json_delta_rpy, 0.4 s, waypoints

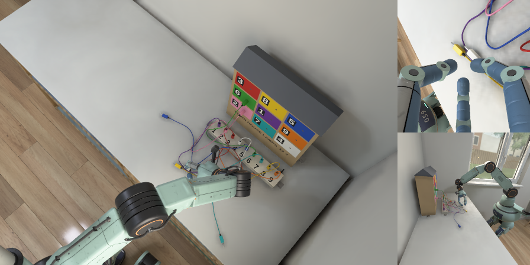R 476 -91 53, -4 69 -72, 4 -72 -69, 22, tips 0 -18 146, 17 9 147, -17 9 146. Base. Camera 191 -310 1284, 32 21 -92, 58 -81 1

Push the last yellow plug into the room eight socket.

{"arm": {"position": {"x": -2.6, "y": 17.1, "z": -3.8}, "rotation": {"roll": 0.0, "pitch": -0.1, "yaw": -0.1}, "thumb": {"thumb_x": 0.0, "thumb_y": 0.8, "thumb_z": -0.6}, "index": {"index_x": -0.2, "index_y": 0.0, "index_z": -0.3}, "middle": {"middle_x": 0.1, "middle_y": 0.0, "middle_z": 0.0}}, "base": {"forward": 0.1, "left": 0.1, "turn_left": 0.0}}
